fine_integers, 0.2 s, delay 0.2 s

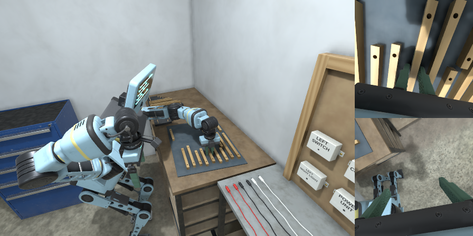R 272 -418 284, 0 0 -100, 0 -100 0, 110. L 596 -61 18, 0 0 -100, 99 13 0, 21. Base. Camera 429 -890 759, -1 87 -50, 100 -4 -8
27162,-41840,28353,-31400,16,-41,11000,59564,-6116,1792,-20760,-23569,-17,2075,0,0,0

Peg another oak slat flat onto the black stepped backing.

27164,-41838,28353,-31401,16,-39,11000,59629,-6070,1955,-20756,-23575,-16,0,-1,10,1
